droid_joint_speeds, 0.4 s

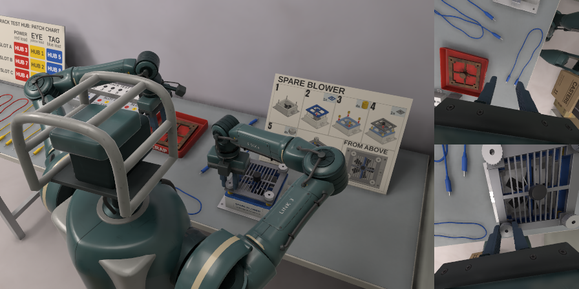R joints 103 11 -100 99 -78 80 70, 390 30 104, 0 1 -100, 29 -96 -1, 24. L joints 128 63 -107 115 -68 98 -27, 379 279 223, 1 0 -100, -98 -22 0, 42. Torso joints 366. Base. Camera -224 -486 968, 56 50 -66, 62 -78 -7

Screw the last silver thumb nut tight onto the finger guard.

[0.02, 0.02, 0.03, 0.00, 0.03, 0.02, -0.01, 0.42, 0.00, 0.00, 0.00, 0.00, 0.00, 0.00, 0.00, 0.62, 0.000, 0.000, 0.000, 0.000]
